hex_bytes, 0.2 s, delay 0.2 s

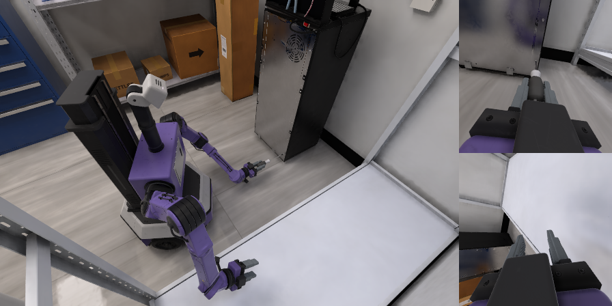R 73 1007 231, 79 50 36, -18 74 -65, 47. L 190 1202 925, 86 5 51, 51 2 -86, 29. Base. Camera 1312, -2 76 65, 100 3 0

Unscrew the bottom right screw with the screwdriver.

8008008008008008008018078098138027F98D0CA4800800800
